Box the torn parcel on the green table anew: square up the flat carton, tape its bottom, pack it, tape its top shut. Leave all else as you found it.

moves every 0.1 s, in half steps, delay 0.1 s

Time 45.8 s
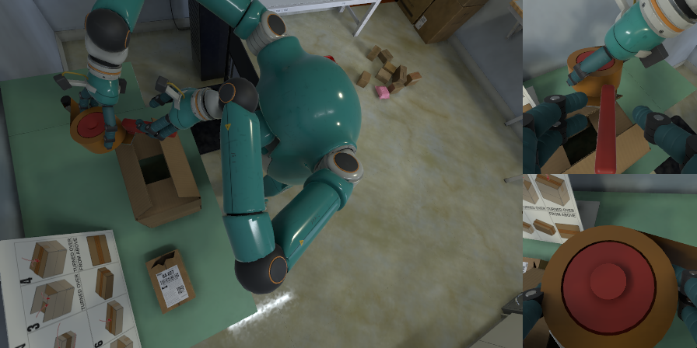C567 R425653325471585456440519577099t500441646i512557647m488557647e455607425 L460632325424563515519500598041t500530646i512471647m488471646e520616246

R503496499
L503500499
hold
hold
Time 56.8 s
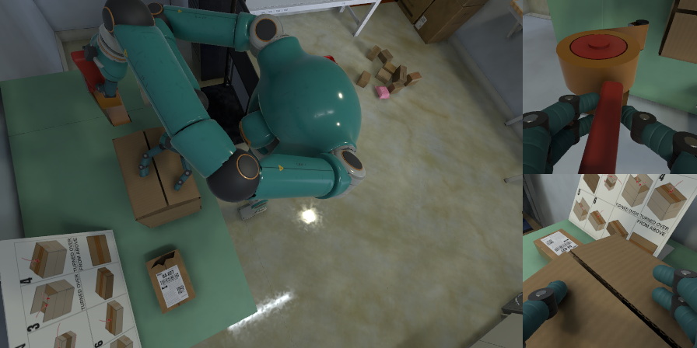C567 R460680303465549420407491535080t500451646i512548647m488548647e447650417 L429635346448585509536531412016t500516645i512484647m488483647e505602282

R499528502503512499500e507542484 L525544551478500490500
R499530502504512500500e507540485 L525544546480500491500
R499522502e505526489 L516522529489500495500
R498520504
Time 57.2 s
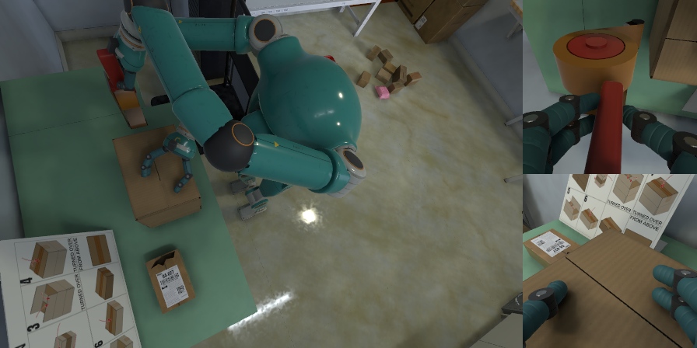C567 R461682303459548422410491542080t500451646i512548647m488548646e449659414 L434645357454589495538515409016t500517645i512484646m488484646e502602297

L500498496500500500500
hold
Rt500499500
L500496500
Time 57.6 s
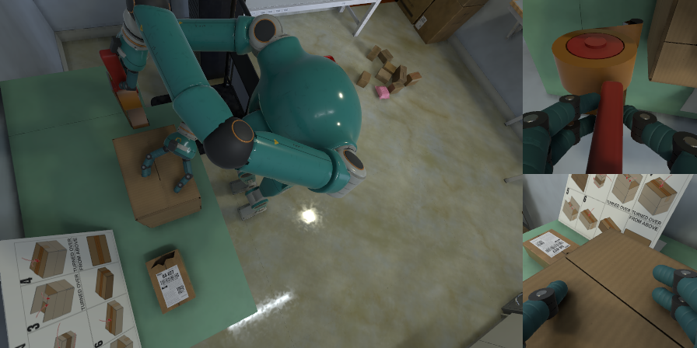C567 R461682303459548422410491542080t500451645i512548647m488548646e449659414 L434645356455589495538514409016t500517645i512484646m488484646e502602297

hold
L498494499
hold
hold
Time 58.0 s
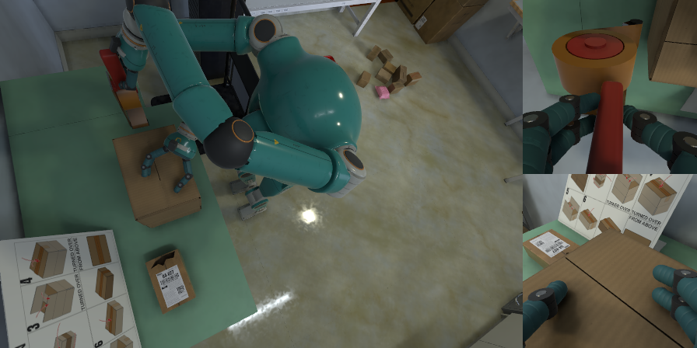C567 R461682303459548422410490542080t500451645i512548647m488548646e449659414 L434645356455589495538514409016t500517645i512484646m488484646e502602297

hold
hold
Rm500499501 Le490520498
Le483536499
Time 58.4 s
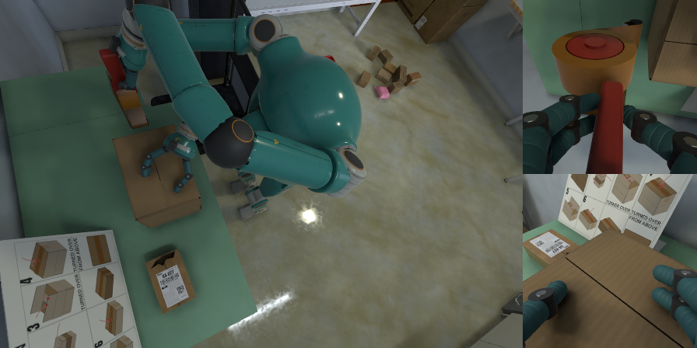C567 R461682303459548422410490542080t500451645i512548647m488548646e449659414 L434645356455589495538514409016t500517645i512484646m488484646e502602297

Le481544498
L499498497498500499500e483542503
L504504486486500492500
Re504518500 L512502477473500488500
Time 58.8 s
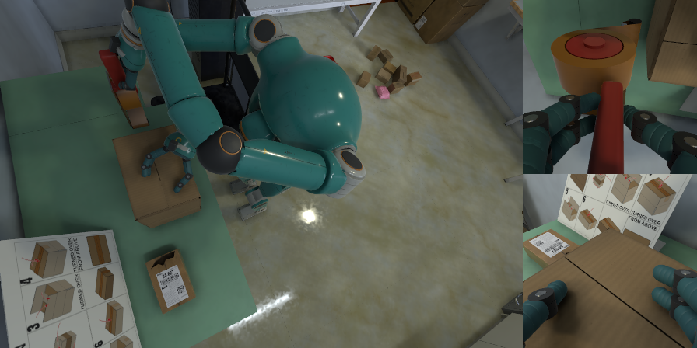C567 R461682303459548423410490542080t500451645i512548647m488548647e449659414 L435645355457590491538510408016t500517645i512484646m488484646e499610299

R497518503e506526501 L515504472465498484500
Re506524501 L515504472465498484500
R497516503 L514496469473500488500t500473487i500521490m500520490
Rm500500499 L516488465482500492500t500471486i500519492m500518492e499498502
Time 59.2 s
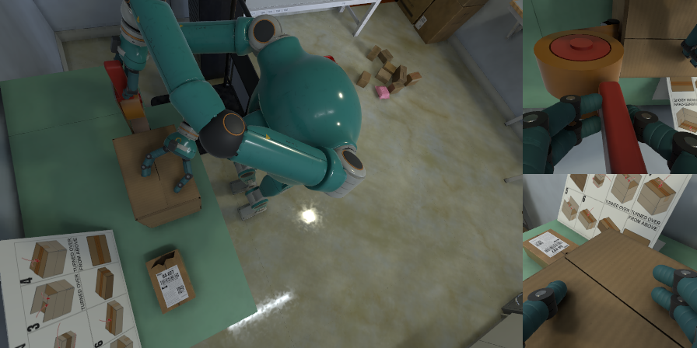C567 R460682303459548423410490542080t500450645i512548647m488547647e450663414 L438646349466589470539484409016t500520647i512487644m488488644e500608306

R499516502 L517474462495500498500
Rm500501499 L516466459505500502500t500470485m500516494
Rm500501500 L519464454515498507500
Rt500501500 L521472448520498509500
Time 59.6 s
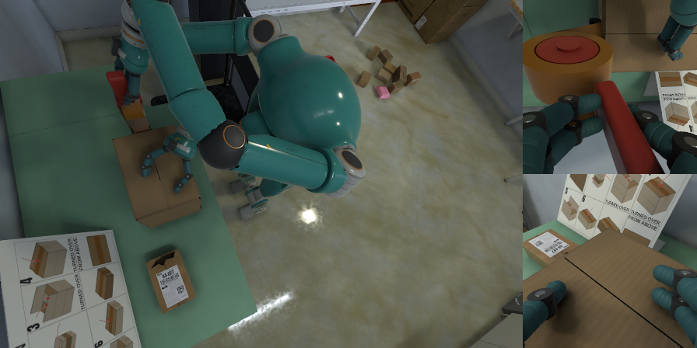C567 R460682303459548423410491542080t500450645i512548647m488547646e450663414 L441640342463590476539491408017t500520647i512485644m488487644e500607294

L524480443522500510500
Rm500501500 L524486441522500510500
L526494442518500508500
Rm500501501 L525502443514500504500t500470484i500520493
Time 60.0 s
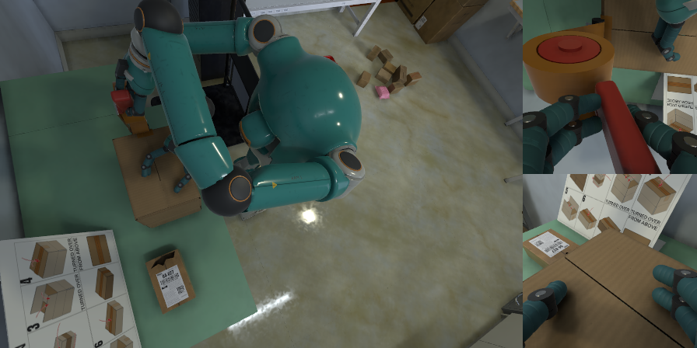C567 R461682303459548423410491542080t500451645i512548647m488548646e450663414 L446637331455589493539512409017t500520647i512485644m488487644e504610272

L525504445508500501500e528512433
R498512504 L524506447504500500500e528508442
R501500507503496497500 L520508456
R506486511503488497500 L512506468500500500500
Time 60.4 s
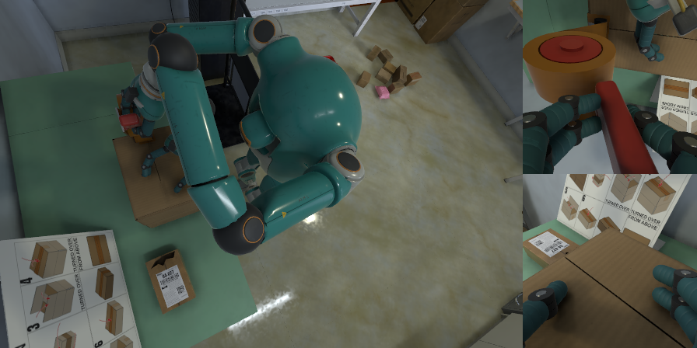C567 R461682303460549423410491542080t500451645i512548647m488549647e449663414 L451637320454589498539519410016t500519647i512485645m488487644e510613259

R518478523503478499500 L507504484
R530480535502468501500m500499500 L503506493
R538490543500464500500 L503506497
R539498544500462500500e511460577 L501506498499500497500
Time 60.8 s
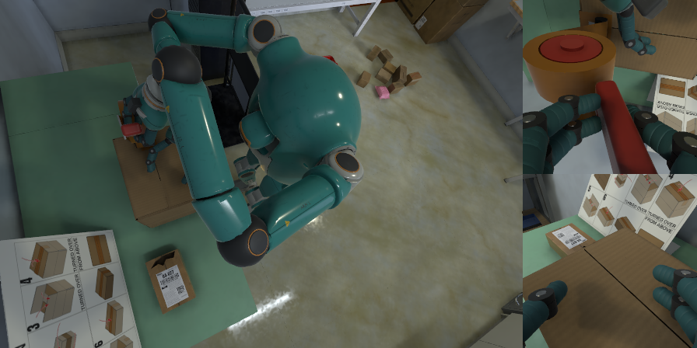C567 R467678310476550417403490522080t500451645i512548647m488549647e450656426 L452637318453588499538519410016t500519647i512485645m488487644e511614257

R538500541500460500500 L502506496
R538502541501460498500
R537504541501462498500 L502508496498500499500
R534508537500464500500 L502508495500500500500
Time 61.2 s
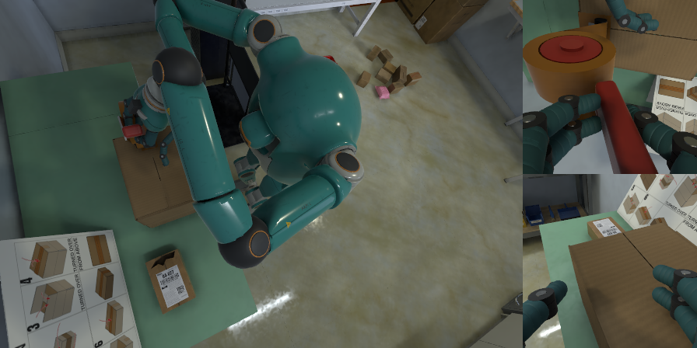C567 R475679318498550414400491497080t500451645i512548647m488548647e452649437 L452637317453588499539520410016t500519647i512485645m488487644e512614256

R521520527500470500500 L505508489502500501500t500470484i500520494m500516494
R508530517500478500500 L510510478502500501500
R501526507500486500500 L518514455505500502500
R499516502 L527518435509500504500
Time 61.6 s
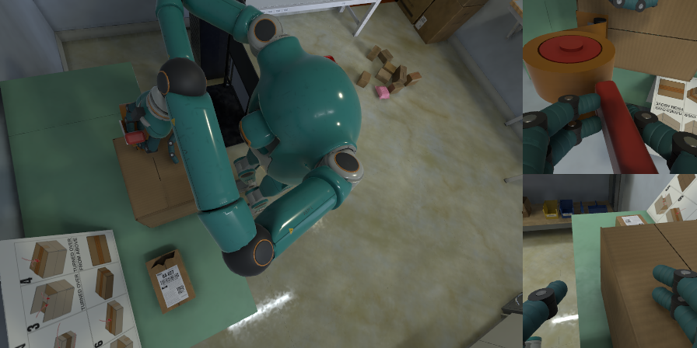C567 R480683323515549414403489477080t500451645i512548647m488549647e455640445 L455638312451587503538524411016t500519647i512484645m488487644e516617250

R500514500503498497500m500499500 L536520420513500506500
Rm500498500 L539522412513500506500
Rm500497500 L537522412512500503500
L537522413512502503500
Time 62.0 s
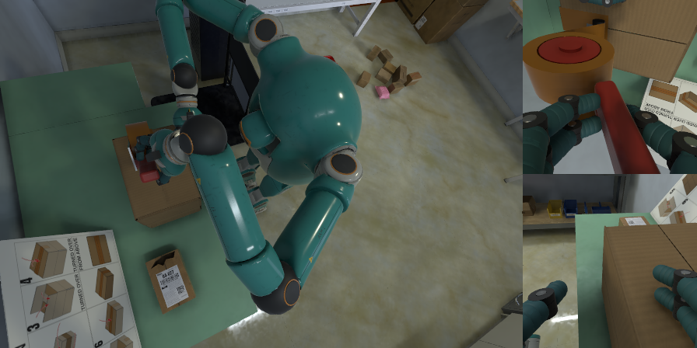C567 R480683323516549414404488476081t500451645i512548647m488550646e455640445 L461641297447584512537536414017t500519647i512484645m488487644e528623237

Rm500496500 L538522414511502505500
L539524412511500505500e612524451
L539524412511500505500e617516463
Rm500495501 L539524412509500504500
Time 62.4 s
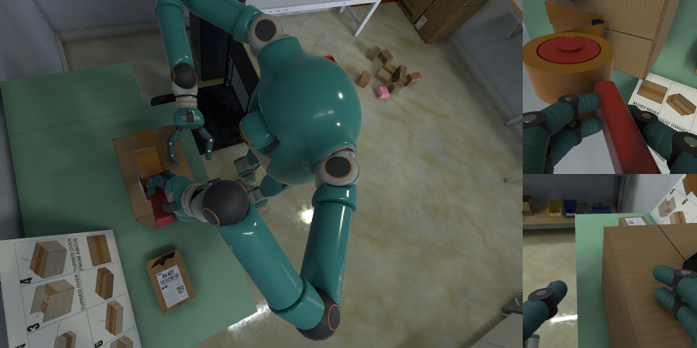C567 R480683323516549414404488475081t500451645i512548647m488550646e455640445 L469644279443579522534547419017t500519647i512484645m488487644e550631224

L539524412509500504500t500469483i500520493m500515495
L538526416509500504500
Rm500494501 L537524418509500504500
L534524423507500503500e587474511
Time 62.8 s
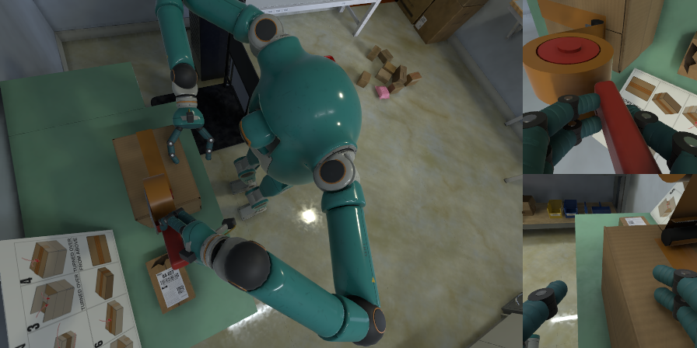C567 R480683323516549414404488475081t500451645i512548647m488550646e455640445 L478649260439573532531559426017t500519647i512484645m488486644e581632220

L526518442505500502500e565472512
Rm500494501 L518512460504500502500e543474513
Rm500493501 L509508475509500504500e531484509
L504504486518500508500e529490509
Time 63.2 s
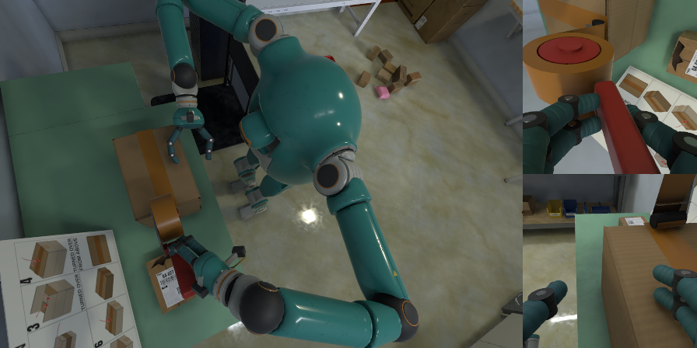C567 R479683323516549414404488476080t500451645i512548647m488549646e455640445 L482651251436567538529566431016t500519646i512484645m488486644e592627222

Rm500493501 L502498495525500513500
L501496498530500516500
Rm500493501 L498496499533500515500e510554491
L498496495533500515500i500522491m500519492
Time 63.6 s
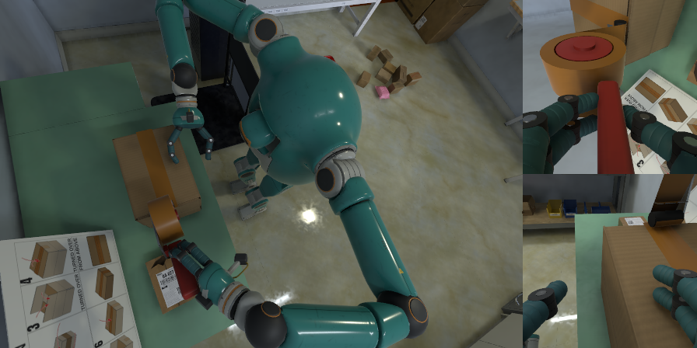C567 R479683323516549414404488476080t500451645i512548647m488549647e455639445 L482651251431553549523581446016t500516645i512483647m488484646e596628223

L503500488530500516500
L507506479527500514500t500475487i500525489m500523489e507588499
L515510467522500510500e505590502
L518518455516500507500t500478489i500527488m500525488
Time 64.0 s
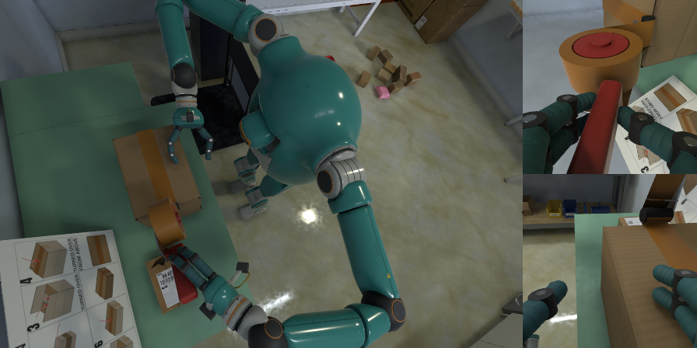C567 R479683323515549414404488476080t500451645i512548647m488548647e455640445 L484651247427533559514593465015t500513643i512481648m488481648e598649222

L519522454516500507500
Rm500493500 L518530460516500507500
L514540469518500508500e500572515
L509548475520500509500e493584521
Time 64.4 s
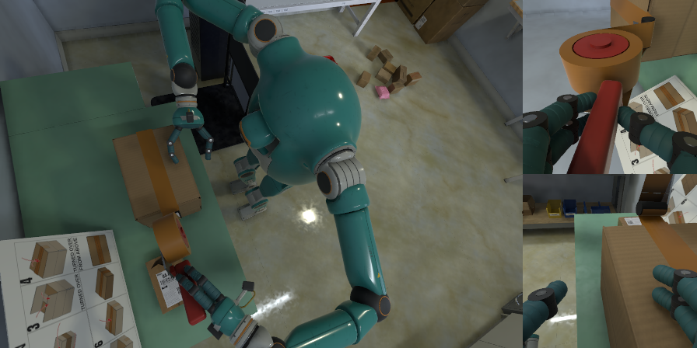C567 R479683323515549414404488476080t500451645i512548647m488548647e455640445 L487657238425523562509597475015t500513643i512481648m488481648e600663225

L506554481522500510500
L507552485520500509500
L504534491513500506500
L502510496507500503500t500479490m500526487
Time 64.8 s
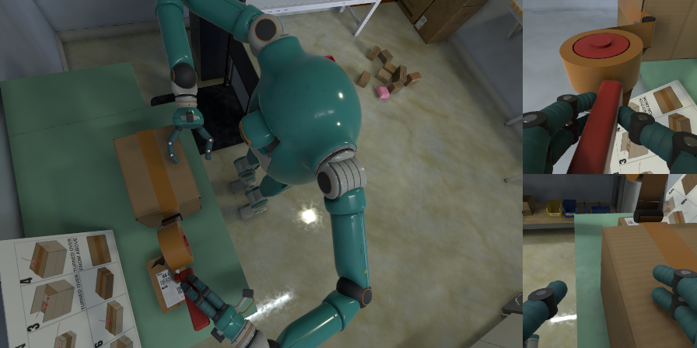C567 R479683323515549414404488476080t500451645i512548647m488548646e455640445 L489667235424511564503599487015t500513643i512481648m488481648e599676229

hold
hold
Rm500494501
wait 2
L498500499
hold
Rm500494500
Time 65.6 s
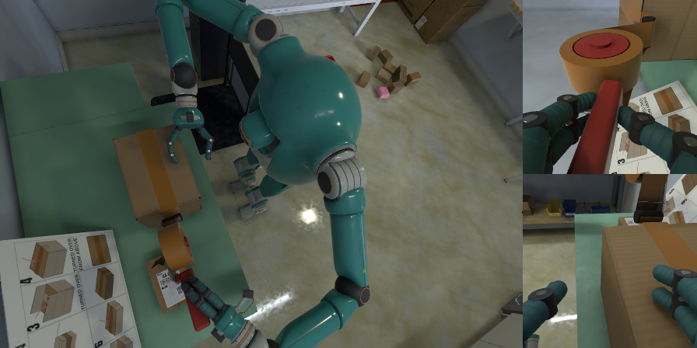C567 R479683323515549414404488476080t500451645i512548647m488548647e455640445 L488667235424510564503599488015t500514643i512481648m488481648e599677229

Lt500480491i500527487
hold
L498498505501502503500
R502514501 L490494517499504506500
L486492522499506508500
L485494519499504506500
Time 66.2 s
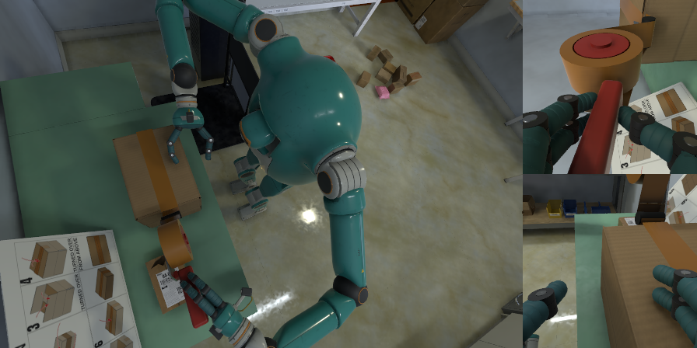C567 R479683323516549414404488476080t500451645i512548647m488548646e455640445 L487666237425509566500599487015t500514643i512482648m488482648e598677229

L485496513
Rm500494501 L486498511t500480492m500527486
L485500509
L484500511
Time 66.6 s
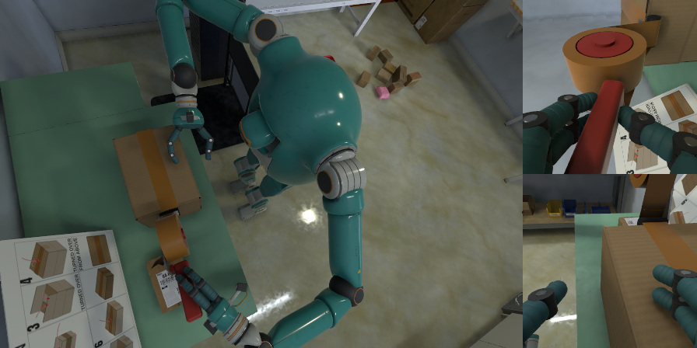C567 R479683323515549414404488476080t500451645i512548647m488548646e455640445 L484666240426509566499599485015t500514643i512482648m488481648e595678229

L487498510
hold
L496498505505502502500
hold
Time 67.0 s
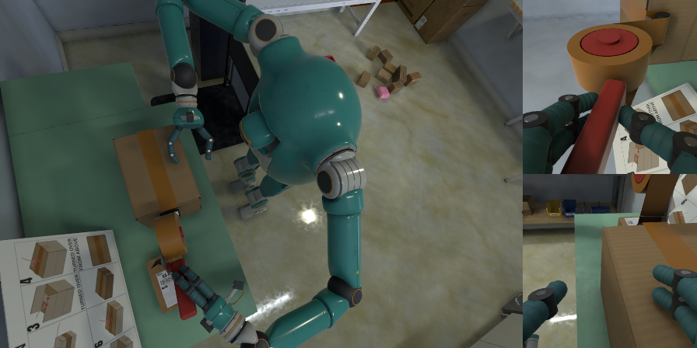C567 R479683323515549414404488476080t500451645i512548647m488548647e455640445 L483666241426509566499599485015t500515643i512483648m488481648e593678229

hold
L504500520497496503500
L506496536488492501500e535484500
L497482547482494496500
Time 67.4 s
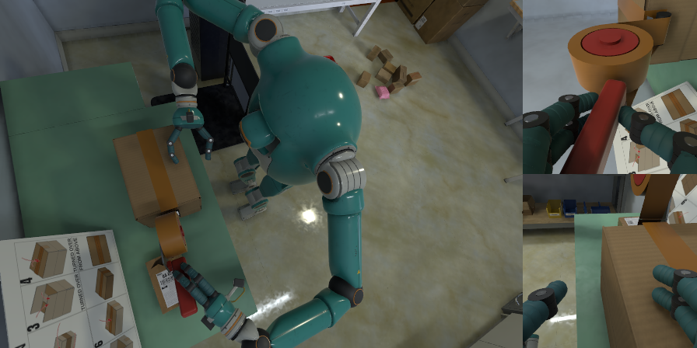C567 R479683323515549414404488476080t500451645i512548647m488548647e455640445 L483666244424513564499598479015t500515643i512483648m488481648e597676229

L484466550475498491500
L474458552473500488500
L472456553471502487500t500480493m500528485
L475458550473502488500
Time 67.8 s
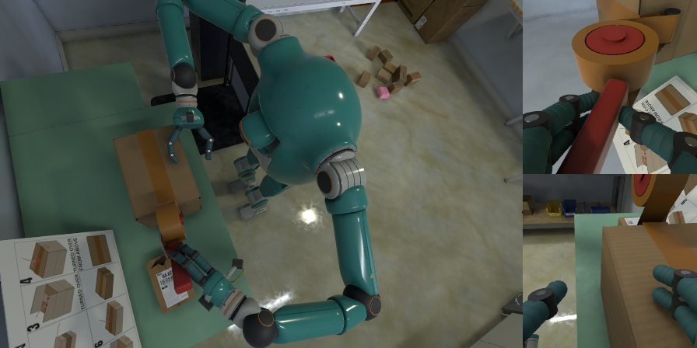C567 R479683323515549414404488476080t500451645i512548647m488548647e455640445 L480659254426535557508589456016t500515644i512483648m488481648e595658223

L479462543478500490500
L489474526487500494500
L499486502496500498500
L511492470505500502500e516502503
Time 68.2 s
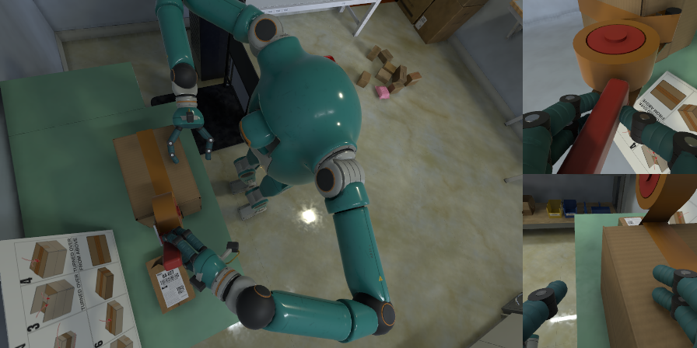C567 R479683323516549414404488476080t500451645i512548647m488548647e455640445 L478655258428548551514581444016t500516644i512484648m488481647e592645221

L523494444509500504500e522516505
L530496432509500504500t500477491e524530506
L529496436509500504500t500475489i500521488m500524487
L517498462
